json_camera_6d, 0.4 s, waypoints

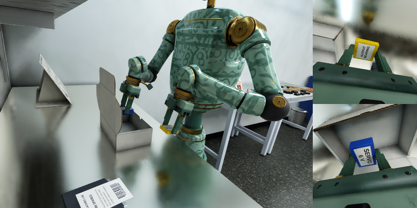R -148 22 867, -31 93 20, 48 34 -81, 49. L 52 90 724, -34 92 19, 50 34 -80, 53. Base. Camera 1353, 10 -94 -33
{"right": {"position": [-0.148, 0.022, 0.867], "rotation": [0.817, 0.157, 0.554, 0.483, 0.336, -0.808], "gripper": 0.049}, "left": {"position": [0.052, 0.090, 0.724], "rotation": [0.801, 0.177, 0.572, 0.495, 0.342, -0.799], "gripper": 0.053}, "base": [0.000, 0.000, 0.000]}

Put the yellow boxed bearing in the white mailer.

{"right": {"position": [-0.102, 0.050, 0.807], "rotation": [0.810, 0.158, 0.565, 0.496, 0.329, -0.804], "gripper": 0.043}, "left": {"position": [0.053, 0.090, 0.724], "rotation": [0.801, 0.177, 0.572, 0.495, 0.343, -0.799], "gripper": 0.047}, "base": [0.000, 0.000, 0.000]}
